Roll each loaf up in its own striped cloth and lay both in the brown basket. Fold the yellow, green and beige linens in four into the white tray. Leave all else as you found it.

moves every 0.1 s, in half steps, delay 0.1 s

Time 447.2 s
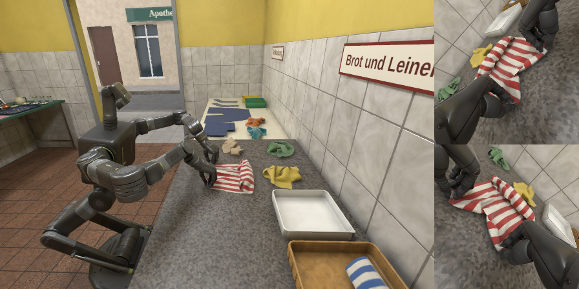C524 R485647465500600500598500521000t515536625i521550626m503552626r487547622l472549609e430593386 L487647510500600500413500550000t516462626i522448626m507449626r487453622l472451609e434603595

hold
hold
hold
L498504500
hold
hold
hold
L498506500
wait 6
R498504498 L496502502
R495494493500498500500 L492492503
R491480489500494500500 L488480503
R487468487500492500500m502489494 L485470504
R487466489500494500500 L485466504
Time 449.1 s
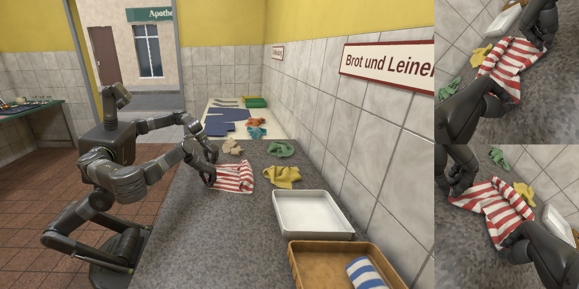C524 R485645463500600500597500524000t516537625i521551626m503549625r487547622l472549609e428592384 L486645511499600500413499550000t516461626i522448626m507449627r487453622l472451609e434602596

R491478493500496500500 L492478503
L496492502502498500500
hold
L500500500500500500500
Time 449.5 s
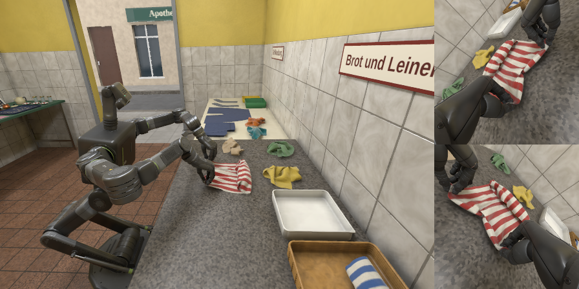C524 R483641462500600500597500526000t516537625i521551626m504549625r487547622l472549609e427591382 L484641511500600501413499549000t516461626i522448626m507449627r487453622l472451609e433600596

hold
L498498502
hold
hold
hold
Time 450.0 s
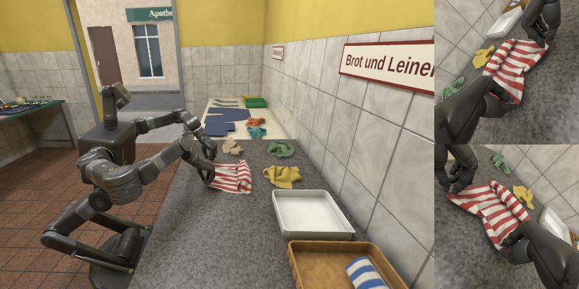C524 R483641462500600500597500526000t516537625i521551626m504549625r487547622l472549609e427591382 L485641511499600500413499550000t516461626i522448626m507449627r487453622l472451609e433601596

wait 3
R492494495500498500500 L492496501
R485492488500494500500 L486492502
R476488481500492500500 L478488502
R470486479500490500500 L474486501
R470486477500490500500 L474486501500500498500
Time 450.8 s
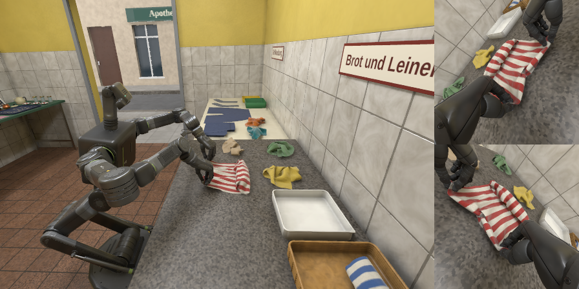C524 R480640459500600500595500530000t516538625i521551626m504549625r487547622l472549609e422591378 L481640511500600500413499550000t516461626i522448626m507449627r487453622l472451609e432600598

R472486477500490500500 L474486503
R476488483500490502500 L479488504498500500500
R483490488 L486492502
R490494495 L492496501
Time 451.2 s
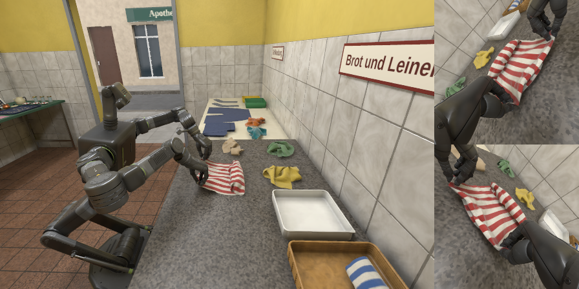C524 R475638454500600500593500537000t516538625i521551626m504549625r487547622l472549609e417592374 L477637512500600500413500550000t516461626i522448626m507449627r487453622l472451609e431599599

R496498500500498500500
hold
R498498500500500500500
hold
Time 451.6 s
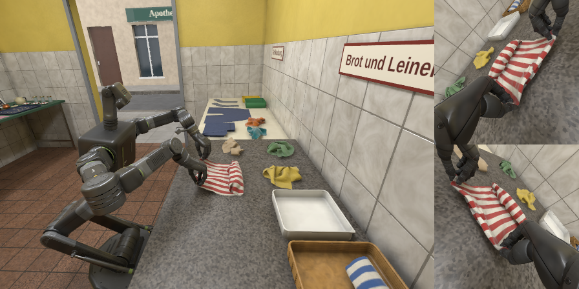C524 R474637454499600500593500538000t516538625i521551626m504549625r487547622l472549609e416592373 L476637512500600500413500550000t516461626i522448626m507449627r487453622l472451609e431599599

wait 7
R506488501 L504488500
R514478500 L510478499
R522468500500502498500 L520466498
R528464499 L526462499500498500500
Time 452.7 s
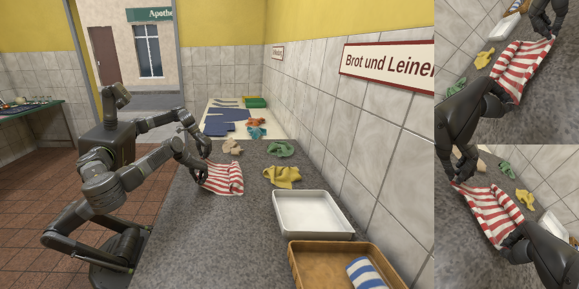C524 R477634453500600500593500537000t516538625i521551626m504549625r487547622l472549609e417591374 L478635511500600500413500550000t516461626i522448626m507449627r487453622l472451609e432597598

R534462500500502500500 L530460499e508476483
R536462498 L532462500
R536464498500502498500 L536464500500498498500
R536466498500504498500e516482516 L536464498
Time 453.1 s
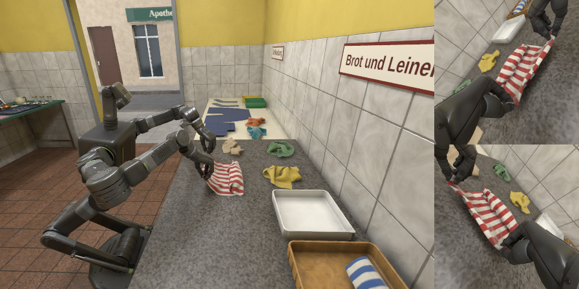C524 R484627453500600500593500536000t516538625i521551626m504549625r487547622l472549609e420588378 L485627511500600500413500549000t516461626i522448626m507449627r487453622l472451609e434593594

R538466498500504498500e512482517 L536468498500498498500
R538468498500504496500 L538470498
R540472498 L540474498498498498500
R545472497500504498500 L542474499498498496500
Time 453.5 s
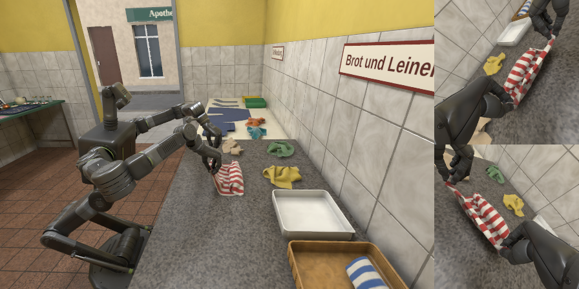C524 R493621453501600501594498533000t516538625i521551626m504549625r487547622l472549609e423585381 L494620510501600500412501548000t516461626i522448626m507449627r487453622l472451609e436591589

R545478497500504496500 L542478499498496496500
R542480499500504496500 L544480499498496496500
R540484498500504496500 L540484498498496496500
R538486498500504496500 L536486498498496496500
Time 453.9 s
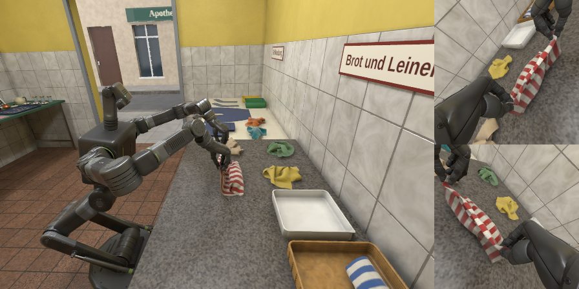C524 R503616452503600501595497531000t516538625i521551626m504549625r487547622l472549609e427584386 L504616510503600499411503546000t516461626i522448626m507449627r487453622l472451609e438590584

R528490499500502496500 L528490501
R518492500 L520492500498498498500e503494488
R508494499500502498500
hold
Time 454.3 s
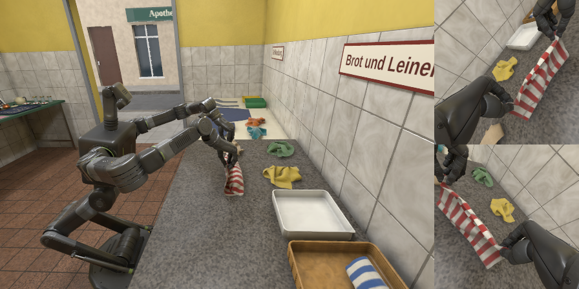C524 R509615451505600501595495530000t516538625i521551626m504549625r487547622l472549609e429584388 L510615510505600498410505544000t516461626i522448626m507449627r487453622l472451609e439589582

hold
R498498502 L498498502
hold
hold
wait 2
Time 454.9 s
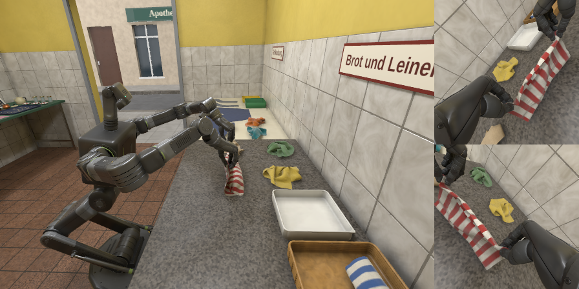C524 R509615451505600501596495529000t516538625i521551626m504549625r487547622l472549609e429584388 L510615510505600498410505544000t516461626i522448626m507449627r487453622l472451609e439589582

R496496504
hold
R498498502
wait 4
R508496501 L508498501
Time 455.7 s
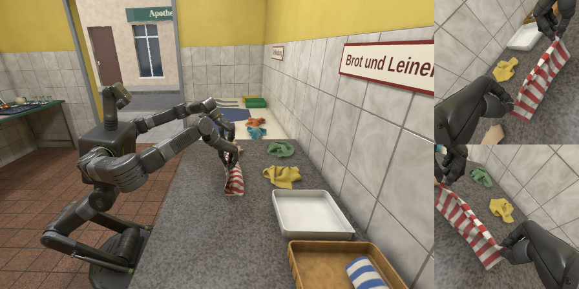C524 R509615452505600501596495529000t516538625i521551626m504549625r487547622l472549609e429584388 L510615510505600498410505544000t516461626i522448626m507449627r487453622l472451609e439589582

R518498500500500498500 L518498500498498498500
R530500501500502496500 L530502499498496496500
R536502500501504494500 L536502500499496494500
R538504498503504494500 L540504502497496494500
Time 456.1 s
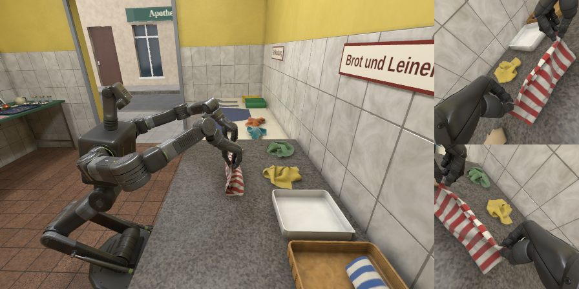C524 R515615451507600502596492527000t516538625i521551626m504549625r487547622l472549609e432585391 L516615509507600497410508542000t516461626i522448626m507449627r487453622l472451609e441590579

R538506500503504494500 L538506502497496494500
R538508502501504492500 L538508502497496494500
R538510502501504492500e516504520 L538510502497496494500
R536514502501504494500 L536514502497494494500
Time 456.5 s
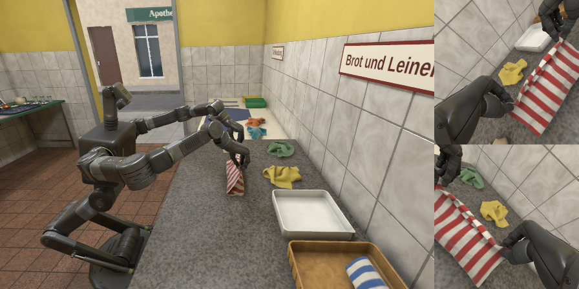C524 R524618451512599503596488524000t516538625i521551626m504549625r487547622l472549609e435586394 L525617509511599495409512539000t516461626i522448626m507449627r487453622l472451609e443592575

R534516500501504494500 L534518502499494494500
R532522502501502492500 L532522502499496494500
R530526501503502492500 L528526503497496494500e506514487
R526530503503504494500 L526530503497494494500e503514490
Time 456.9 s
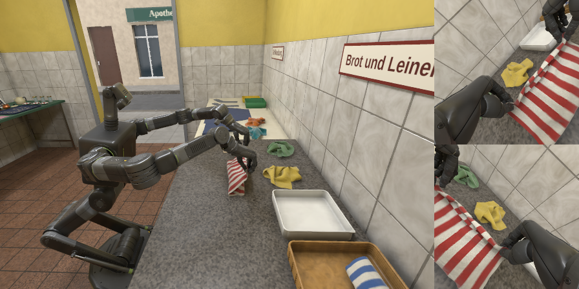C524 R532623451516599504596483522000t516538625i521551626m504549625r487547622l472549609e437589397 L533623510515599494408517536000t516461626i522448626m507449627r487453622l472451609e444595572

R524530503501504494500 L524530503499494494500
R520534502 L522534502498496496500
R520532500500502496500 L520534502498496496500
R514534502 L514534502
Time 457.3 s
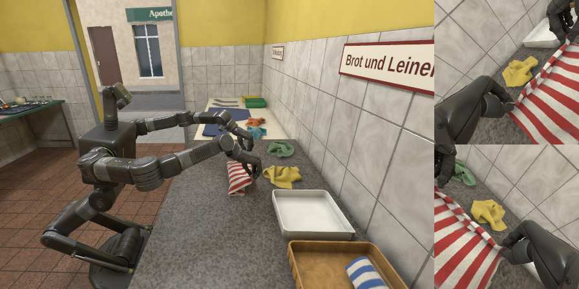C524 R537630452519598504596481520000t516538625i521551626m504549625r487547622l472549609e440593399 L538630510519598494407520532000t516461626i522448626m507449627r487453622l472451609e445599570

R510530503500502498500 L510528501500496498500
R506522503500502498500 L506522503
R504514502 L502516500
R500506500 L500506502
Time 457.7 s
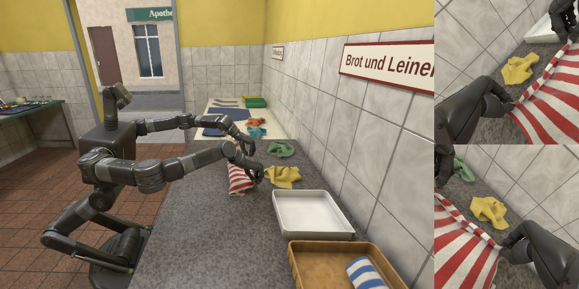C524 R540636452520598504596479519000t516538625i521551626m504549625r487547622l472549609e441595400 L540636510520598494407520531000t516461626i522448626m507449627r487453622l472451609e445602568

hold
L498498502
hold
L498498502
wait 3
R498506502 L498506502
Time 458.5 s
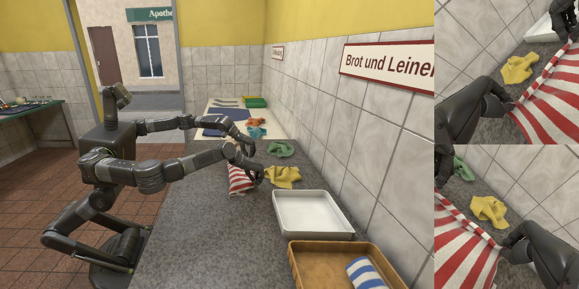C524 R540636452520598504596479519000t516538625i521551626m504549625r487547622l472549609e441596400 L540636510520598494407521531000t516461626i522448626m507449627r487453622l472451609e445602568

R498516502500500502500 L498518502500500502500
R498530502 L498530502
R500532502498500504500 L498534500500498504500
R498528500 L498528500
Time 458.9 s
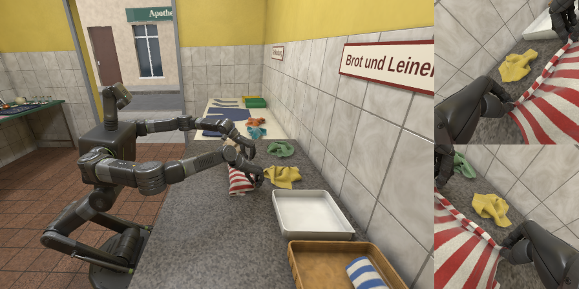C524 R540642452518598504596481519000t516538625i521551626m504549625r487547622l472549609e441598401 L541642510518598494406519530000t516461626i522448626m507449627r487453622l472451609e446605568

R498518500 L498520502502500502500
R498508500
L496500502500500500500
R498498502
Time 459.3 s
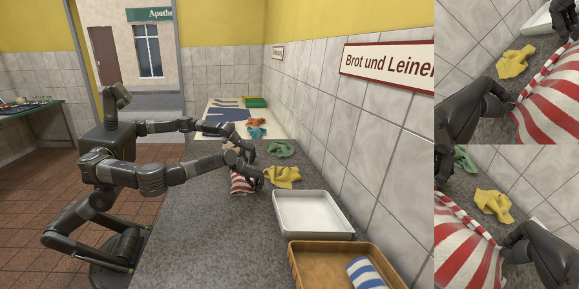C524 R540645452518598503596482519000t516538625i521551626m504549625r487547622l472549609e442599401 L540645510517598495406518530000t516461626i522448626m507449627r487453622l472451609e446606567

hold
Lt504461480i497520490
Rt503525489i498488495m500499498r500506501l499506501 Lt502473487i498511494m497506495r500494501l499494501
Rt500503497i500508500m500512500r500513501l498515501 Lt500497497i499494499m498492499r500487501l499485501
Rt500486500i500518500m500517501r500522500l500521500 Lt499515499i499483500m498479501r500478500l500478501
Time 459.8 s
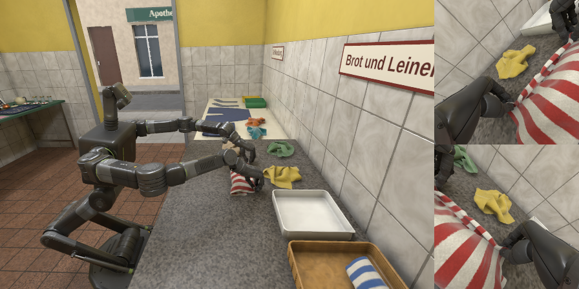C524 R540645452518598503596482519000t515538625i521552626m504551624r487550622l472552610e442599401 L540645510517598495406518530000t516460625i521447626m505447626r487450622l471448610e446606567

Rt500482500i500519499m500515500r500515499 Lt499520500i500483500m499482500l501483500
Rt500482501i500515499m500513500r501508499 Lt499519501i500485500m499487499l501492499
Rt500493500i500506499m500507500r500506499l501505499 Lt500508500i500494500m500497499r500495499l501495499
Ri500501500 Lt500501500i500499500
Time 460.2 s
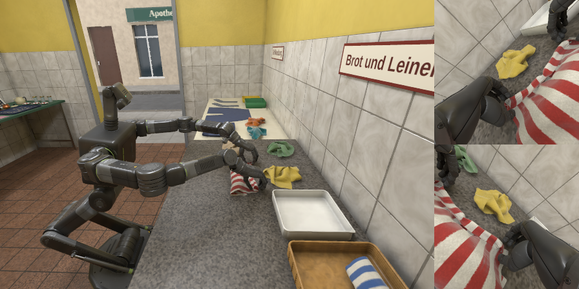C524 R540645452518598503596482519033t515522624i521572625m504570625r488568622l472571610e442599401 L540645510517598495406518530035t515478625i521428626m504428626r487430622l472429610e446606567

Lm500501500
Rl500501500
hold
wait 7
R498490500t500494500i500506500m500506500r500506500l500507500 L498480504500502498500t500505500i500496500m500495500r500495500l500495500
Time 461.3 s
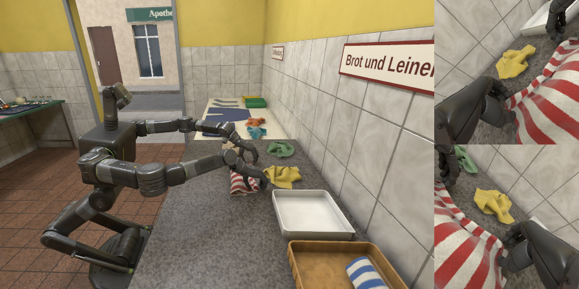C524 R540645452518598503596482519035t515522624i521572625m504572625r487572621l472574609e442599401 L540645510517598495406518530034t515478625i521428626m504429626r487428621l472426609e446606567

R498482498500502502500t500489500i500512500m500512500r500512500l500511500 L497462506498504498500t500508500i500492500m500492500r500492500l500492500
R496472496t500484500i500516500m500516500r500515501l501513500 L498444514496506496500e497476510
R496468498i500512500m500512500r500512500l501509500 L498440520497510494500
R496464498 L497446526497516492500
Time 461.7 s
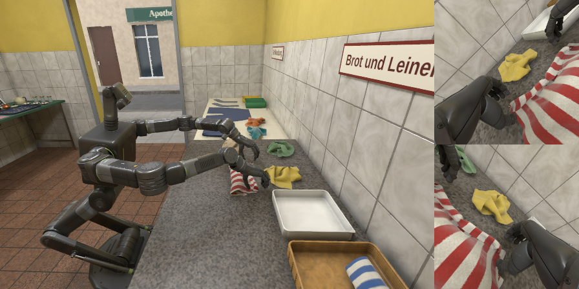C524 R540641451517599503597483518061t515509624i521585626m504585625r487586622l473587609e441597401 L541637512519598493408520533049t515485625i521421626m504421626r487421621l472419609e445602570

R498466498500502500500t500497500 L495464528495522491500
R498466500500504502500l499502499 L497474532493526493500
R498466502500504502500 L494476534493526493500
R493466505500504504500 L494476538493524491500
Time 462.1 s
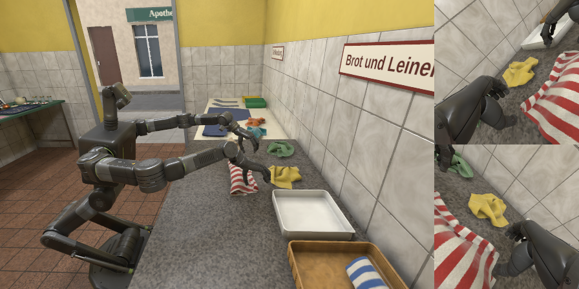C524 R540634450516599503597484517070t515504624i521589625m504589625r487590621l473590609e441594402 L541629517523596485416527547050t515486625i521421626m504421626r487420621l472418609e443604577

R489466507499504506500l500499501 L492480539495524491500
R485468510499506506500 L491482541495524493500
R481474512500506504500l501499501 L489484543495526493500
R478476514500506504500l500501500 L489488549495526493500
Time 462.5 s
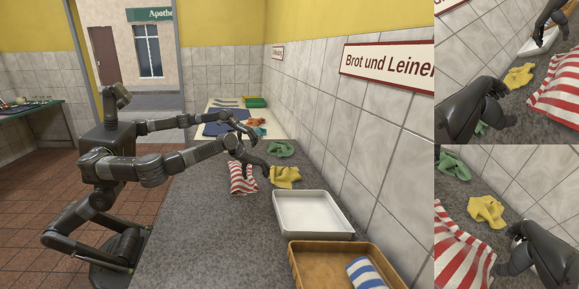C524 R537628452512599502598487513070t515504624i521589625m504589625r487590621l472590609e441590404 L539625525525594477427534560050t515486625i521421626m504421626r487420621l472418609e441607582

R478478514500504504500 L486490551495524493500
R480480514500504504500l500502499 L487492549495522493500
R480482514500504504500 L485494545495520493500
R485488510 L488496535497516494500
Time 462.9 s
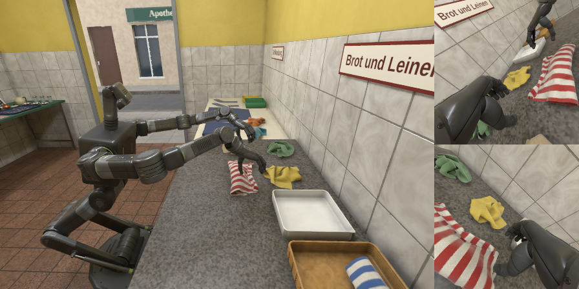C524 R533624455510600501599490510070t515504624i521589625m504589625r487590621l473591609e441587404 L537624536525592469440540570050t515486625i521420626m504421626r487420621l472418609e440610585

R489490509500502502500 L491498527496512496500
R492494503l500499501 L494498513
L496498504500502500500
Rl500499500
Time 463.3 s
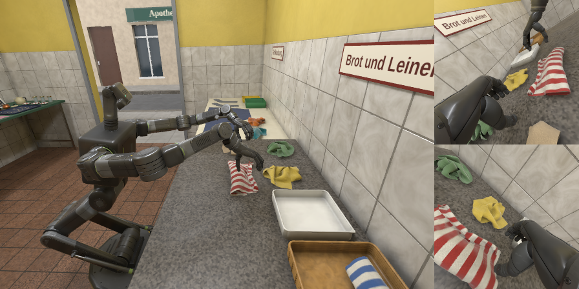C524 R531623456508600501599492509070t515504624i521589625m504589625r487590621l473591608e441586405 L536623540525590465447543573050t515486625i521420626m504421626r487420621l472418609e439610586

Rl500501500
hold
hold
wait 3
R491498513500500502500t500495500i500506500m500506500r500505500l500504498
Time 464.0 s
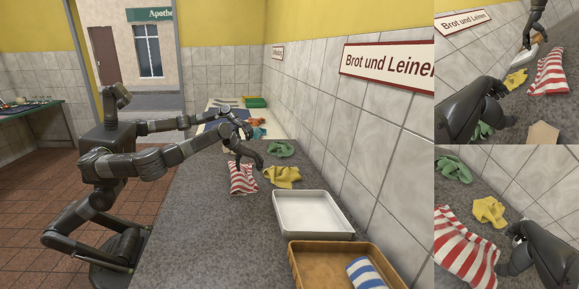C524 R532623456508600501599492509070t515504624i521589625m504589625r487590621l473592608e441586405 L536623540525591466447542573050t515486625i521420626m504421626r487420621l472418609e439610586

R483498530500502504500
R475500548499504506500
R472502557499506508500t500498500i500501500
R473506565499508508500
